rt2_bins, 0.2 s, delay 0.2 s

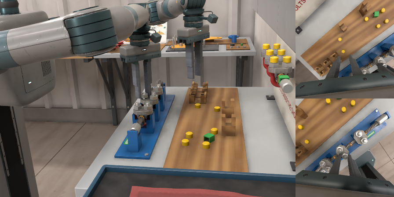R 498 29 95, 0 0 -100, -70 -71 0, 26. L 656 154 131, 1 0 -100, -45 -89 0, 35. Camera 818 -1006 447, -27 91 -33, 96 26 -6

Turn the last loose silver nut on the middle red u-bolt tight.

0 128 126 128 128 128 212 172 128 128 128 128 128 128 185
